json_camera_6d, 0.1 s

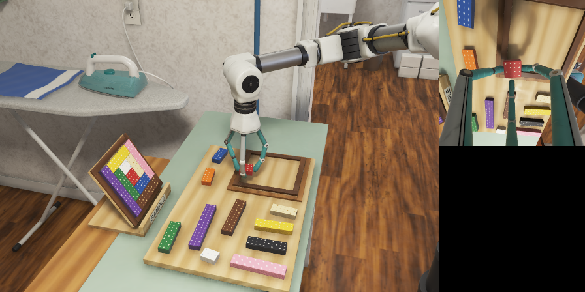R 76 72 1227, 3 84 54, 77 32 -55, 38, tips 0 -26 200, 26 15 200, -18 10 198. Base. Camera 801, -4 -84 -54
{"arm": {"position": [0.076, 0.072, 1.227], "rotation": [0.642, -0.433, 0.633, 0.766, 0.325, -0.554], "gripper": 0.038, "thumb": [0.000, -0.026, 0.200], "index": [0.026, 0.015, 0.200], "middle": [-0.018, 0.010, 0.198]}, "base": [0.000, 0.000, 0.000]}

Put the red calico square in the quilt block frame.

{"arm": {"position": [0.126, 0.060, 1.249], "rotation": [0.699, -0.407, 0.587, 0.713, 0.346, -0.610], "gripper": 0.022, "thumb": [0.000, -0.021, 0.199], "index": [0.020, 0.009, 0.199], "middle": [-0.018, 0.010, 0.198]}, "base": [0.000, 0.000, 0.000]}
